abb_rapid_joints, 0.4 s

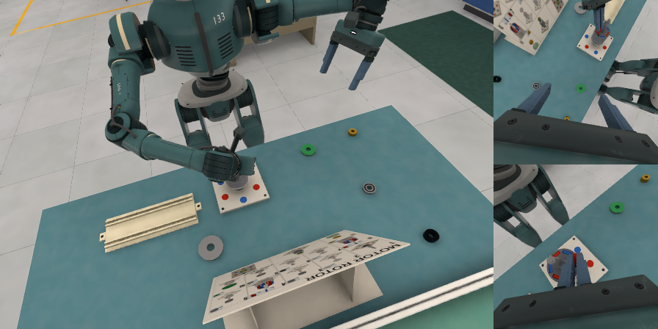R joints 74 12 -74 63 -71 100 -97, 445 6 971, -55 33 -77, 50 87 1, 6. L joints 92 74 -64 106 -66 96 -33, 412 302 1158, 13 -40 -91, -95 -31 0, 90. Torso joints 423. Base. Camera 935 -53 1591, -61 9 -79, 28 95 -11
T_ROB_R: MoveAbsJ [73.6,11.7,-73.5,62.9,-70.5,100.2,-96.9], vmax, fine, tool0;
T_ROB_R: g_MoveTo 5.5;
T_ROB_L: MoveAbsJ [92.1,73.9,-64.2,106.4,-66.2,95.7,-33.0], vmax, fine, tool0;
T_ROB_L: g_MoveTo 90.2;
Set_torso [423.3];
Set_base [0.0,0.0,0.0];

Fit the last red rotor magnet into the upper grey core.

T_ROB_R: MoveAbsJ [72.7,12.8,-73.7,64.6,-70.8,99.5,-96.6], vmax, fine, tool0;
T_ROB_R: g_MoveTo 0.0;
Set_base [-0.1,0.0,0.0];
